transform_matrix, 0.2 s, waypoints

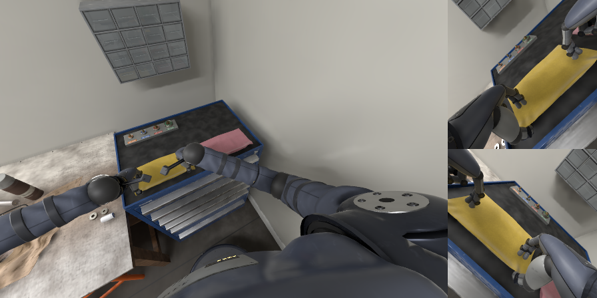R 520 10 988, 0 0 -100, 95 30 0, 33, tips 15 22 124, 24 71 126, 6 71 125, -10 41 64, -22 39 59. L 492 206 988, 0 0 -100, -100 2 0, 44, tips 15 -17 125, 24 -76 126, 6 -76 126, -10 -40 66, -22 -39 59. Base. Head -20 52. Camera 121 -25 1577, 58 -21 -79, -34 -94 0
right matrix: -0.297 0.955 0.001 0.520 0.955 0.297 0.004 0.010 0.003 0.002 -1.000 0.988; gripper: 0.033; thumb: 0.015 0.022 0.124; index: 0.024 0.071 0.126; middle: 0.006 0.071 0.125; ring: -0.010 0.041 0.064; little: -0.022 0.039 0.059
left matrix: -0.016 -1.000 0.002 0.492 -1.000 0.016 -0.002 0.206 0.002 -0.002 -1.000 0.988; gripper: 0.044; thumb: 0.015 -0.017 0.125; index: 0.024 -0.076 0.126; middle: 0.006 -0.076 0.126; ring: -0.010 -0.040 0.066; little: -0.022 -0.039 0.059
base: 0.000 0.000 0.000
head: -0.349 0.906

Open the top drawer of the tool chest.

right matrix: -0.297 0.955 0.000 0.517 0.955 0.297 0.003 0.009 0.003 0.001 -1.000 0.998; gripper: 0.034; thumb: 0.015 0.023 0.125; little: -0.021 0.039 0.060
left matrix: -0.016 -1.000 0.001 0.488 -1.000 0.016 -0.002 0.206 0.002 -0.001 -1.000 0.998; gripper: 0.045; thumb: 0.015 -0.016 0.124; middle: 0.006 -0.077 0.126; little: -0.021 -0.039 0.060
base: 0.000 0.000 -0.001
